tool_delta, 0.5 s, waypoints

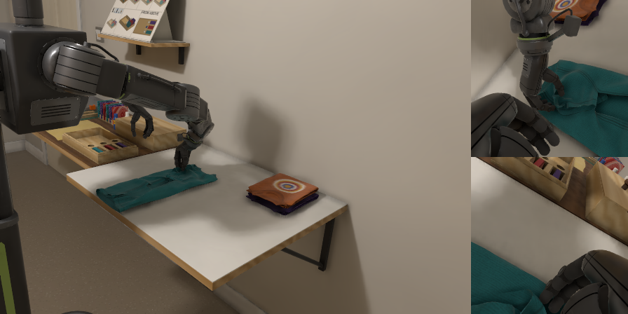R -170 570 1370, -7 98 -16, -55 10 83, 24, tips 13 21 105, 18 58 105, 3 57 105, -11 58 102, -23 60 91. L -316 445 1348, -15 97 -22, -93 -21 -29, 25, tips 13 -21 104, 18 -58 105, 3 -58 105, -10 -58 102, -23 -60 92. Base. Camera 1385, 2 35 94, 100 -7 0

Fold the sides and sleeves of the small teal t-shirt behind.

R519435444464495514501t500500500i500501500m500500500r500500500l500500500 L501502502500500500500t500501500i500500501m500499500r499501500l500500500 B500500500
